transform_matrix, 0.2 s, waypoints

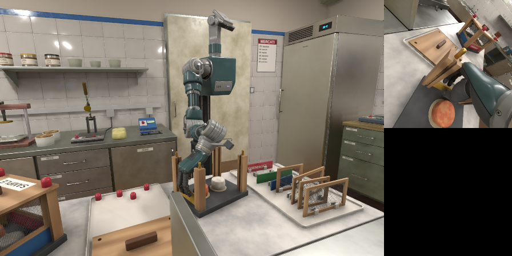R 492 -470 62, 1 -4 -100, -1 -100 4, 13, tips 15 33 124, 24 61 125, 6 60 125, -10 41 62, -22 40 56. Base. Camera 1026 -809 406, -82 53 -19, 55 84 -2
matrix: 1.000 -0.014 0.013 0.492 -0.013 -0.999 -0.040 -0.470 0.014 0.040 -0.999 0.062; gripper: 0.013; thumb: 0.015 0.033 0.124; index: 0.024 0.061 0.125; middle: 0.006 0.060 0.125; ring: -0.010 0.041 0.062; little: -0.022 0.040 0.056
base: 0.000 0.000 0.000

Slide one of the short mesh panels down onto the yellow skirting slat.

matrix: 1.000 -0.005 0.013 0.490 -0.005 -0.999 -0.040 -0.465 0.014 0.040 -0.999 0.082; gripper: 0.016; thumb: 0.015 0.031 0.124; index: 0.024 0.062 0.125; middle: 0.006 0.061 0.125; ring: -0.010 0.041 0.064; little: -0.022 0.040 0.058
